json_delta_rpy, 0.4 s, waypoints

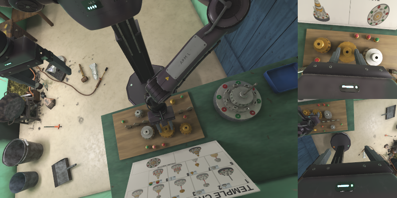R 364 -201 456, 0 0 -100, 0 -100 0, 110. L 540 67 56, 50 0 -87, 0 -100 0, 45. Base. Camera 640 101 778, -35 -10 -93, 23 95 -19

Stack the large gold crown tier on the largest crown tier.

{"right": {"position": {"x": -0.1, "y": 0.1, "z": 0.0}}, "left": {"position": {"x": 0.4, "y": 0.3, "z": 0.4}, "rotation": {"roll": 0.1, "pitch": 0.1, "yaw": 0.0}, "grip": 0.06}, "base": {"forward": 0.1, "left": 0.0, "turn_left": 0.0}}
